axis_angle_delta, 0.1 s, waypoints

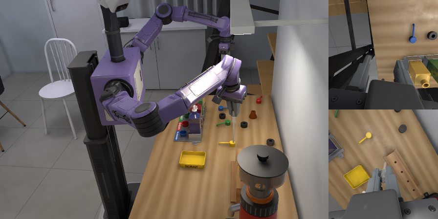R 532 -255 270, 14 21 -97, 85 -53 0, 12. L 570 319 233, 0 0 -100, -39 -92 0, 46. Base. Camera 370 -1279 905, -9 86 -51, 99 5 -10

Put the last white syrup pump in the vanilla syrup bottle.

right position: -1.9 7.6 0.6; rotation: 0.13 0.03 0.99 1.7; gripper: 0.9
left position: 0.1 0.0 0.0; rotation: 0.28 -0.49 0.83 0.8
base: 0.0 0.0 0.0
